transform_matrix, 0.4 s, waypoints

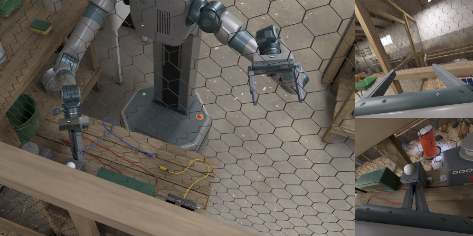R 777 -2 49, 65 45 -61, 8 -84 -53, 10. L 486 622 466, 90 43 -7, 42 -90 -16, 128. Base. Camera 1311 636 1388, -54 -23 -81, -44 90 4
right matrix: 0.758 0.084 0.647 0.777 -0.294 -0.842 0.453 -0.002 0.582 -0.533 -0.614 0.049; gripper: 0.010
left matrix: 0.131 0.417 0.899 0.486 -0.110 -0.896 0.431 0.622 0.985 -0.156 -0.071 0.466; gripper: 0.128
base: 0.000 0.000 0.000

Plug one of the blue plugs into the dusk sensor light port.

right matrix: 0.746 0.084 0.661 0.781 -0.301 -0.842 0.447 -0.003 0.594 -0.533 -0.603 0.049; gripper: 0.000
left matrix: 0.131 0.417 0.900 0.488 -0.111 -0.895 0.431 0.622 0.985 -0.157 -0.071 0.465
